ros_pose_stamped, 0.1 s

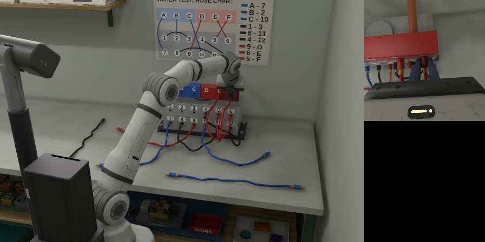R 752 -236 1069, 52 6 -85, 11 -99 0, 16. Base. Camera -847 -581 1739, 85 30 -44, 33 -94 -1
pose: {position: {x: 0.7521, y: -0.2364, z: 1.0692}, orientation: {x: -0.960, y: -0.053, z: -0.274, w: 0.016}}
gripper: {position: 0.0156}
base: {forward: 0.0000, left: 0.0000, turn_left: 0.000}

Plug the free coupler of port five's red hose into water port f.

pose: {position: {x: 0.7518, y: -0.2363, z: 1.0699}, orientation: {x: -0.961, y: -0.053, z: -0.272, w: 0.016}}
gripper: {position: 0.0347}
base: {forward: -0.0001, left: 0.0000, turn_left: 0.000}
